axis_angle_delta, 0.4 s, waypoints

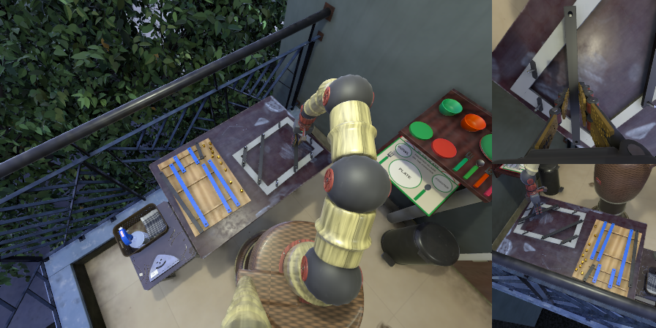R 676 -26 678, 0 0 -100, 0 100 0, 20. Base. Camera 42 197 1682, 42 4 -91, 10 -99 0

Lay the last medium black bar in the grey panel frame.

position: 0.0 0.0 -0.2; gripper: 1.3
base: 0.0 0.0 0.0
